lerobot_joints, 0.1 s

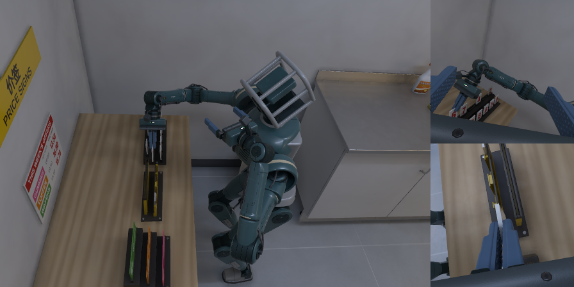R joints 68 31 -51 90 -88 88 -37, 508 -66 196, 0 59 -81, 100 -1 0, 4. L joints 86 61 -12 136 -72 62 35, 262 119 545, 49 -87 -8, -87 -49 1, 110. Torso joints 376. Base. Camera 456 973 1314, -15 -68 -72, -99 10 11
{"right_j1.pos": 67.9, "right_j2.pos": 31.0, "right_j3.pos": -50.7, "right_j4.pos": 89.7, "right_j5.pos": -87.8, "right_j6.pos": 87.9, "right_j7.pos": -37.3, "right_grip.pos": 3, "left_j1.pos": 86.0, "left_j2.pos": 61.3, "left_j3.pos": -11.5, "left_j4.pos": 136.1, "left_j5.pos": -71.8, "left_j6.pos": 62.3, "left_j7.pos": 34.9, "left_grip.pos": 100, "t1.pos": 376.3, "forward.pos": 0.0, "left.pos": 0.0, "turn_left.pos": 0.0}

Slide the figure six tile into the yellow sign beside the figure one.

{"right_j1.pos": 68.7, "right_j2.pos": 24.3, "right_j3.pos": -54.0, "right_j4.pos": 89.0, "right_j5.pos": -91.7, "right_j6.pos": 84.8, "right_j7.pos": -32.4, "right_grip.pos": 0, "left_j1.pos": 85.9, "left_j2.pos": 61.4, "left_j3.pos": -11.4, "left_j4.pos": 136.1, "left_j5.pos": -71.7, "left_j6.pos": 62.3, "left_j7.pos": 34.8, "left_grip.pos": 100, "t1.pos": 376.3, "forward.pos": -0.1, "left.pos": 0.0, "turn_left.pos": 0.0}
